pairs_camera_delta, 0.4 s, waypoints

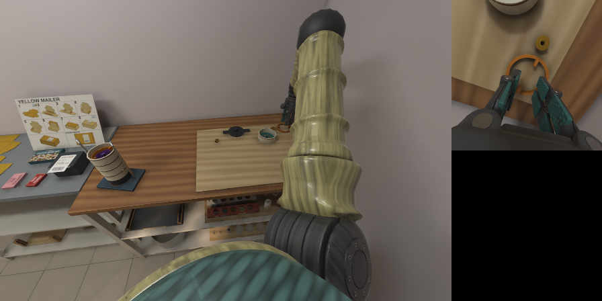R 399 -194 1065, 2 72 70, -21 -68 70, 34. Base. Head -44 43. Camera 677, -2 -72 -69

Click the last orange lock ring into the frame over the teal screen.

position x=-6 y=+2 z=+1 rotation rx=-0.1 ry=-0.3 rz=+0.2 | base forward=+0 left=+0 turn_left=+0.0
